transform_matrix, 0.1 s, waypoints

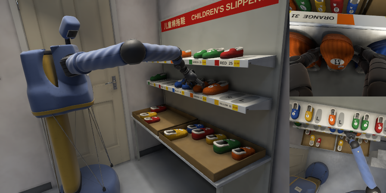R 948 -407 411, 66 8 -75, -12 99 0, 86, tips 0 -55 176, 15 53 178, -15 54 178. Base. Camera 171 -1548 729, 27 93 -26, 95 -31 -9
matrix: -0.743 -0.118 0.659 0.948 -0.087 0.993 0.080 -0.407 -0.664 0.002 -0.748 0.411; gripper: 0.086; thumb: 0.000 -0.055 0.176; index: 0.015 0.053 0.178; middle: -0.015 0.054 0.178
base: 0.000 0.000 0.000

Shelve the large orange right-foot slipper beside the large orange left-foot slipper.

matrix: -0.744 -0.115 0.658 0.860 -0.086 0.993 0.077 -0.419 -0.662 0.001 -0.749 0.416; gripper: 0.087; thumb: 0.000 -0.056 0.176; index: 0.015 0.054 0.178; middle: -0.015 0.053 0.178
base: 0.000 0.000 -0.001
